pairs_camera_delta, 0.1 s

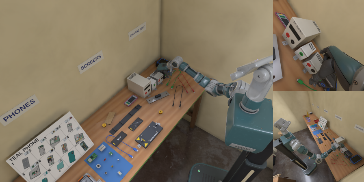R 203 -135 1627, 3 50 86, -93 -30 21, 72, tips 15 -12 123, 15 106 124, 6 44 74, -10 40 66, -22 38 60. Base. Camera 1226, -7 -69 -72

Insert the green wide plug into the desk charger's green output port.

position x=+50 y=+2 z=+18 rotation rx=-7.3 ry=+2.3 rz=+1.3 grip=-1 thumb thumb_x=+0 thumb_y=+0 thumb_z=+0 index index_x=+0 index_y=+0 index_z=+0 middle middle_x=+0 middle_y=+0 middle_z=+0 ring ring_x=+0 ring_y=+0 ring_z=+0 little little_x=+0 little_y=+0 little_z=+0
